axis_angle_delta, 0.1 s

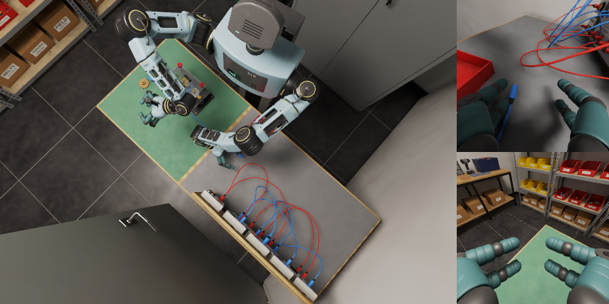R 450 -282 1145, 44 -76 -47, -87 -50 -1, 32, tips 19 -24 109, 19 24 109, -19 24 109, -19 -24 109. L 384 134 885, -2 89 -46, 98 10 16, 75, tips 19 45 131, 19 -46 131, -19 -48 131, -19 45 131. Base. Camera 535 198 2213, -12 -8 -99, -54 84 0

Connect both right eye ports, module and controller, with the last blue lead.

right position: 0.1 0.0 0.0; rotation: -0.81 0.57 -0.15 0.1; gripper: 3.2; thumb: 0.0 0.0 0.0; index: 0.0 0.1 0.0; middle: 0.0 0.0 0.0; ring: 0.0 0.0 0.0
left position: 0.5 0.1 0.8; rotation: -0.70 0.58 0.42 0.6; gripper: 4.9; thumb: 0.0 -1.4 -1.6; index: 0.0 1.6 -1.7; middle: 0.0 1.5 -1.5; ring: 0.0 -1.5 -1.7
base: 0.0 0.0 0.0
